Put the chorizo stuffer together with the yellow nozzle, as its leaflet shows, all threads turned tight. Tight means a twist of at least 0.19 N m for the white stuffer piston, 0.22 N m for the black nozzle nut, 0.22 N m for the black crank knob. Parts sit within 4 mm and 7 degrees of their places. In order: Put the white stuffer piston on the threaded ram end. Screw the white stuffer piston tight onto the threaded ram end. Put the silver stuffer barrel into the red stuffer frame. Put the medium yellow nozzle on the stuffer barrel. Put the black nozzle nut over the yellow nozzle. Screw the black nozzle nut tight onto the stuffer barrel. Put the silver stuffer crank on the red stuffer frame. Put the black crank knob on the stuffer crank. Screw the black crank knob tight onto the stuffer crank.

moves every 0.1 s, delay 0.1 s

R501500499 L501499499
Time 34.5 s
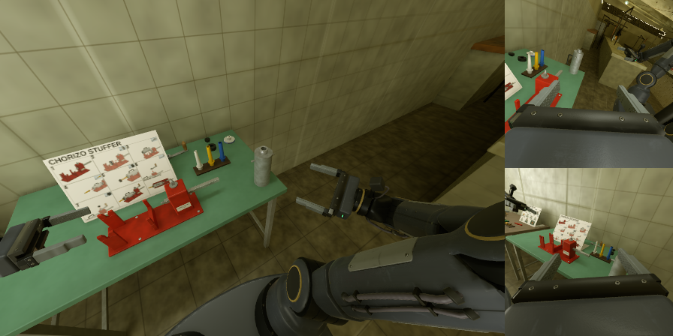C545 R539598334414507550547475585110e561537260 L400601303581517557559473424110e397549222 E475545

B501497501
B503490505
R501500501 L501500501 B506481510
B509471514
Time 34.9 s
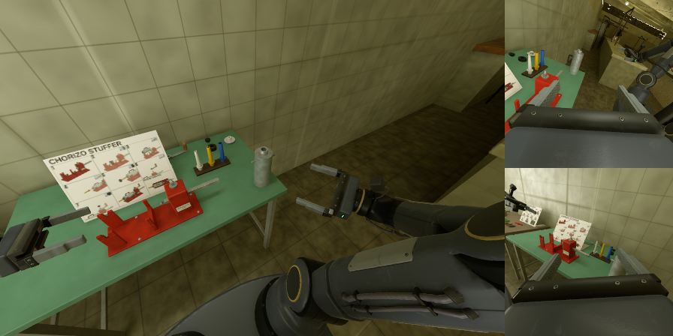C545 R539598334414507550547475585110e561537260 L400601303581517557559473424110e397549222 E475545

B512462518
B515455523
B517449526
B518444528
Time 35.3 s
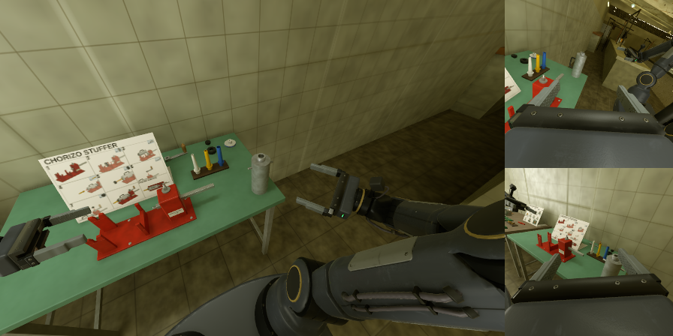C545 R539599334414507550547475585110e559537259 L400601303581517557559473424110e395549221 E475545

B521438531
L503499501 B521437532
B522433534
B521436532
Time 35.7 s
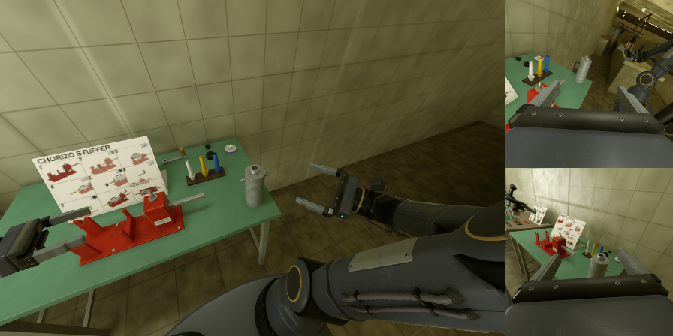C545 R538599334414507550547475585110e558537257 L400601303581517557559473424110e394549220 E475545

B522436532
B521439531
B518446527
B515452524
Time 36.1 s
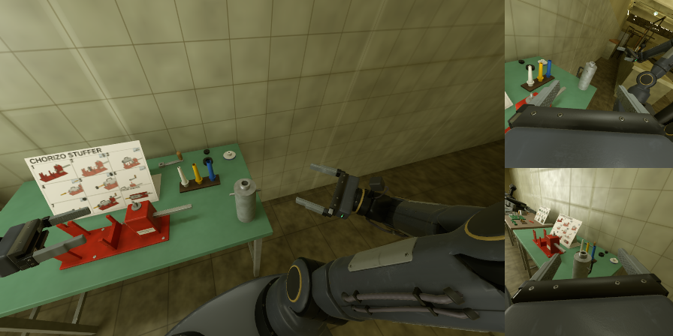C545 R538599334414507550547475585110e558537257 L399601303581517557559473424110e394549220 E475545

B513458521
B511465518
B508475512
B505485507
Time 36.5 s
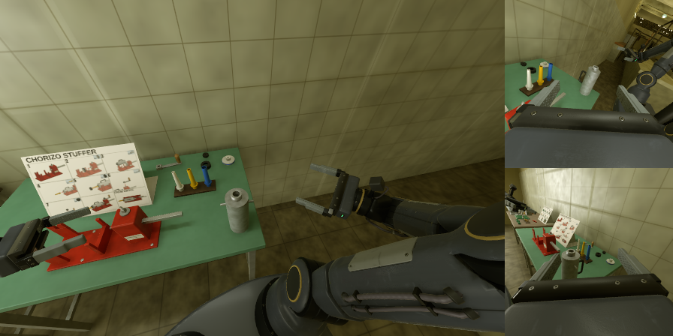C545 R538599334413507550547475585110e559537259 L399601303581517557559473424110e395549220 E475545

hold
hold
hold
hold
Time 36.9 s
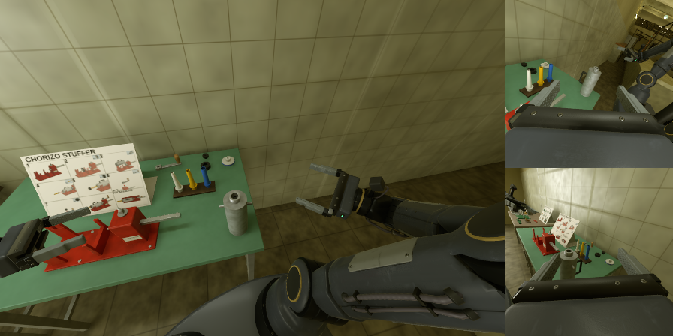C545 R538599334414507550547475585110e561537261 L400601303581517557559473424110e397549222 E475545

hold
E503500
E521501
E551501
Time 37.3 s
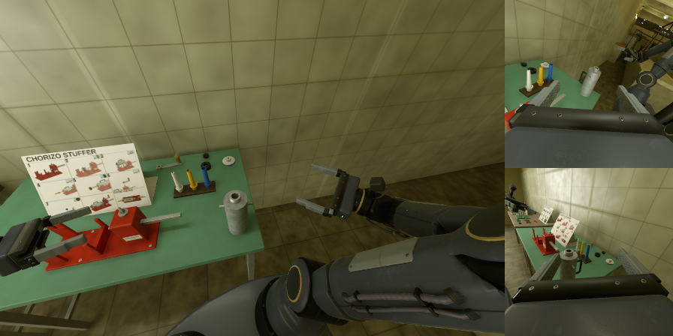C545 R539599334414507550547475584110e561537260 L400601304581517556558473423110e397549222 E476545

E583502
E603503
E603503
E583502
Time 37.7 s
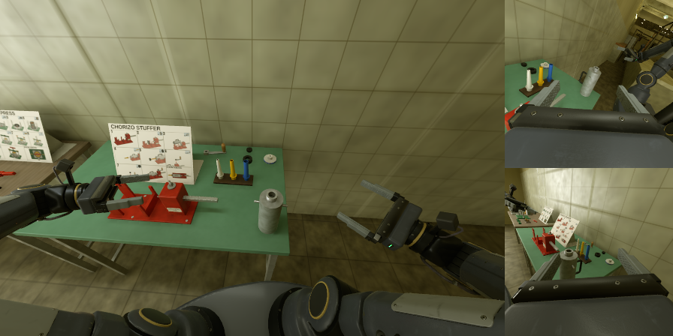C546 R572598315436507576573475564110e567536238 L431601333595517525529473408110e400549258 E495546

hold
hold
hold
hold
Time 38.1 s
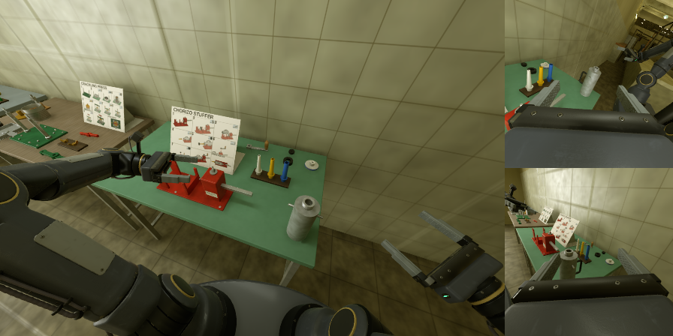C546 R589598297455507589585475546110e567536223 L456601347598517503508473404110e409548280 E508546

hold
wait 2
R505509509494503501460
R510520520488506501460
R512528532485508502460
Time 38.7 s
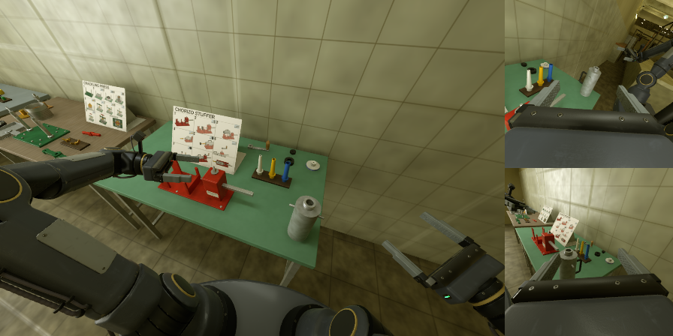C546 R590600298456510589586477545110e568536223 L456601347599517503508473404110e409549280 E508546

R512532540484509502460
R510533546484510502465
R508532548485510502500
R506531550486510501500
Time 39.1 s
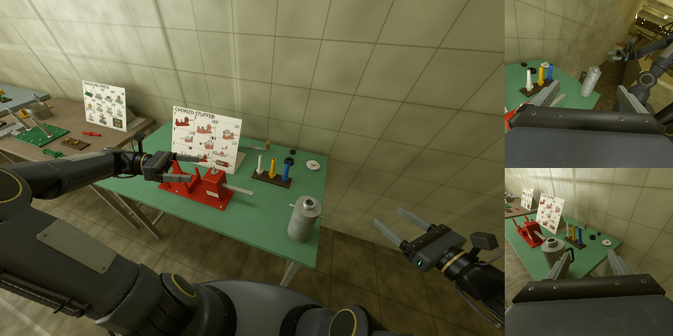C546 R595613315467529590592489538070e574536230 L456601347599517503508473404110e409548280 E508546

R504529550487510501500
R502527549489510501500
R500526551489510501500
R499525551490509501500
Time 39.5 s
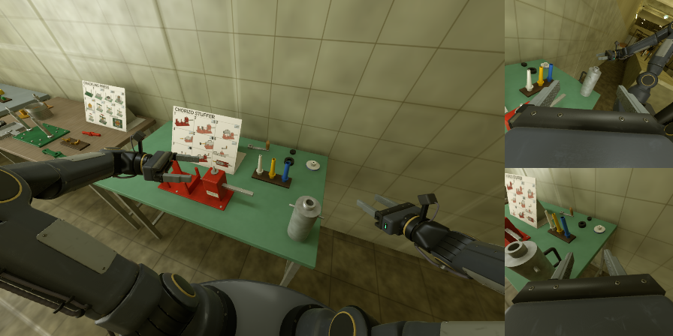C546 R596626337478545586596497526058e584538244 L456601347598517503508473404110e409548280 E508546

R498524551490509501500
R497524551491509501500
R495523551491509500500
R495522552491509500500
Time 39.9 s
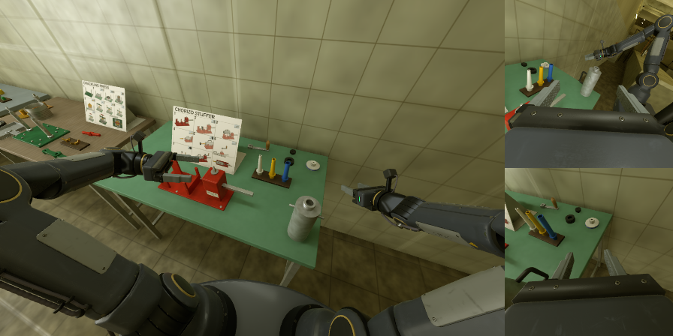C546 R596636359488558581599502514058e590542263 L456601347598517503508473404110e409548280 E508546

R495520549493509500500
R495517542494507500500
R495513533495505500500
R498510528496505500500e521523517
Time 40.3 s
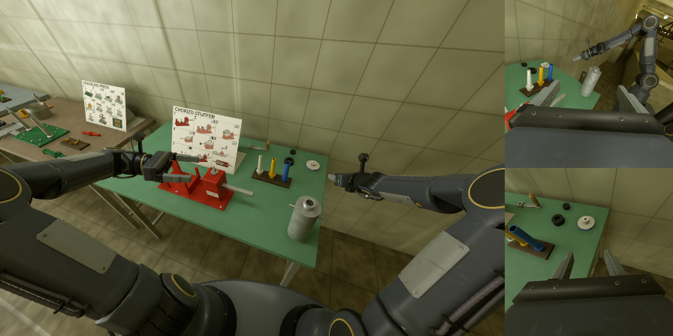C546 R593646379497567574600503502058e590550282 L456601347599517503508473404110e409548279 E508546

R497511531496505500500e524529520
R496515540495507500500e515534530
R493518549495508500500
R492520551494508500500
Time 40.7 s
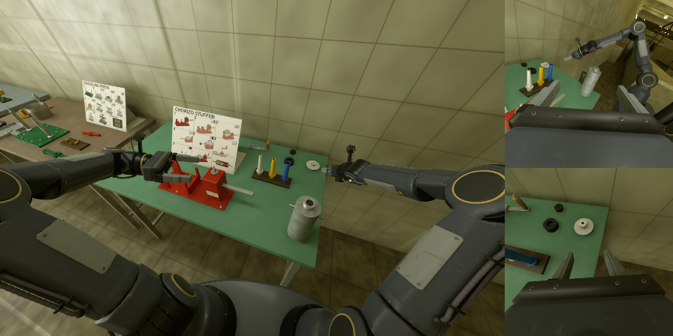C546 R592652394503572569600502493058e598562292 L456601347598517503508473404110e409548280 E508546

R493519547494507499500
R494518541495506499500
R495516533497506500500
R497513523498505500500
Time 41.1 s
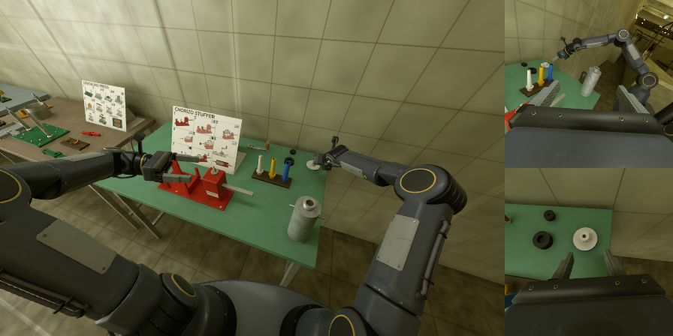C546 R589661414510578561598501482058e595580309 L456601346598517503508473404110e409548279 E508546

R498509516499503499500
R500504508
R500501502
R500499500500500500500
